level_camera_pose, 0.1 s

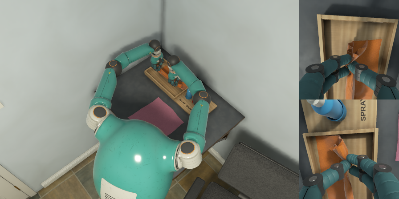R 143 1451 1090, 12 99 9, -77 15 -62, 0, tips 0 -6 146, 12 4 147, -12 6 147. L 36 1452 1218, 11 99 9, 76 -14 63, 0, tips 0 6 145, 12 -4 146, -12 -6 146. Base. Camera 1550, -1 83 55, 100 2 0
R536863522512599509423515438000t500500500i500500500m500500500 L509863554511599509576486563000t500500500i500500500m500500500 B500500500

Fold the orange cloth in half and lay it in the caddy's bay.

R536857524515598512424519438000t500523487i500483492m500482491 L510857556515598512575481563000t500479488i500516492m500514493
